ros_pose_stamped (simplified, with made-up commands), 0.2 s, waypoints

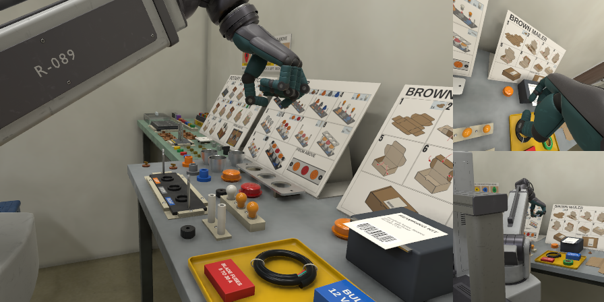R 494 251 221, 0 1 -100, 95 -32 -1, 6, tips 17 30 104, 18 65 105, 6 36 87, -8 31 78, -18 33 70. Base. Camera 359 -304 282, 10 97 -23, 99 -10 3
pose: {position: {x: 0.4936, y: 0.2508, z: 0.2214}, orientation: {x: -0.814, y: -0.581, z: 0.000, w: 0.003}}
gripper: {position: 0.0060}
thumb: {thumb_x: 0.0172, thumb_y: 0.0296, thumb_z: 0.1041}
index: {index_x: 0.0178, index_y: 0.0653, index_z: 0.1052}
middle: {middle_x: 0.0063, middle_y: 0.0360, middle_z: 0.0866}
ring: {ring_x: -0.0085, ring_y: 0.0315, ring_z: 0.0784}
little: {little_x: -0.0184, little_y: 0.0327, little_z: 0.0703}
base: {forward: 0.0000, left: 0.0000, turn_left: 0.000}

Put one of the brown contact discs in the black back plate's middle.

pose: {position: {x: 0.5228, y: 0.2081, z: 0.2074}, orientation: {x: -0.826, y: -0.563, z: -0.002, w: -0.001}}
gripper: {position: 0.0064}
thumb: {thumb_x: 0.0173, thumb_y: 0.0297, thumb_z: 0.1044}
index: {index_x: 0.0181, index_y: 0.0662, index_z: 0.1052}
middle: {middle_x: 0.0062, middle_y: 0.0354, middle_z: 0.0868}
ring: {ring_x: -0.0085, ring_y: 0.0307, ring_z: 0.0782}
little: {little_x: -0.0183, little_y: 0.0330, little_z: 0.0705}
